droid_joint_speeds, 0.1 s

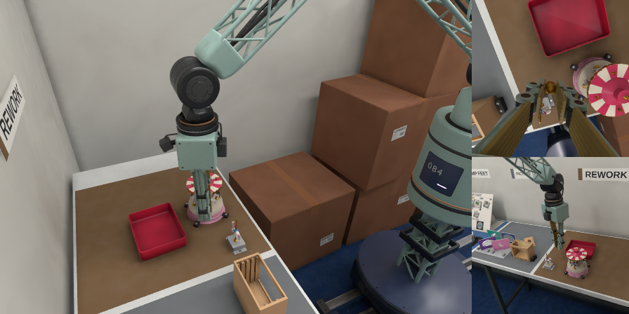R joints 5 54 77 -1 49 -159, 956 -81 121, -1 -1 -100, -42 -91 1, 21. Torso joints 160. Camera 1135 501 668, -35 -77 -54, -91 42 0

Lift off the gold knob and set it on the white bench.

[-0.04, 0.23, -0.01, 0.00, -0.22, 0.04, 0.94, 0.000]
